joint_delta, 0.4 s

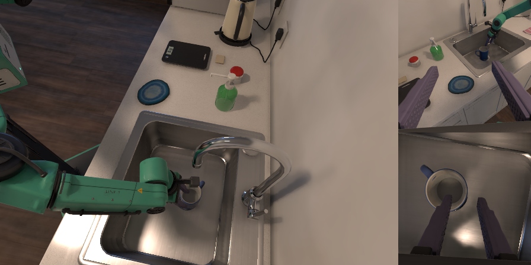R joints 65 94 -103 71 -81 36 18, 358 -588 885, 27 -23 -94, -66 -75 -1, 37. L joints 39 46 5 116 -69 88 -25, 362 97 1321, 24 -89 -38, -97 -25 -2, 80. Torso joints 849. Camera 264 -718 1581, 34 39 -85, 82 -56 7

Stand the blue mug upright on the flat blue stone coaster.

R489482489480517483497500 L501500498499500500499500
